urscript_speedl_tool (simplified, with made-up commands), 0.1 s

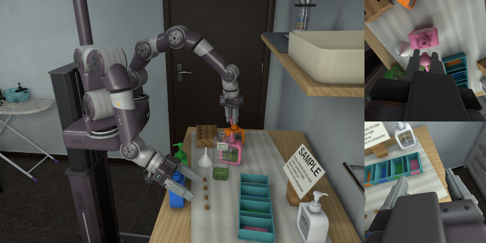R 19 526 708, 83 50 -26, -30 0 -95, 80. L 216 504 1175, 9 99 9, 75 -1 -66, 24. Base. Camera 742, -1 40 92, 100 3 0

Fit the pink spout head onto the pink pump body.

right: speedl(in_tool([0.000, 0.000, 0.000, 0.00, 0.00, 0.00]), a=5)
right: rq_move(38)
left: speedl(in_tool([0.008, 0.000, 0.119, 0.04, -0.29, -0.18]), a=5)
left: rq_move(215)
set_base([0.000, 0.000, 0.00])
